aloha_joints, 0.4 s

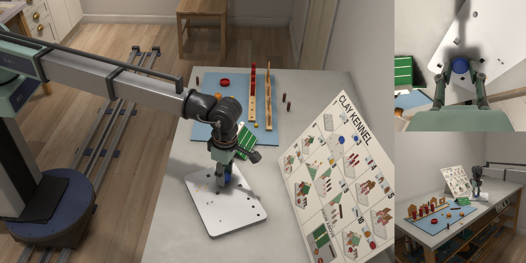R joints 20 89 241 206 0 -89 3, 902 -312 41, 0 0 -100, -39 -92 0, 39. Torso joints 615. Camera 936 -1012 826, -12 74 -66, 99 12 -4
[0.350, 1.553, 0.241, 0.206, -0.003, -1.552, 0.048, 0.41, 0.615]

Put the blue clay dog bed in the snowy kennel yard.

[0.350, 1.548, 0.241, 0.206, -0.003, -1.546, 0.049, 0.35, 0.615]
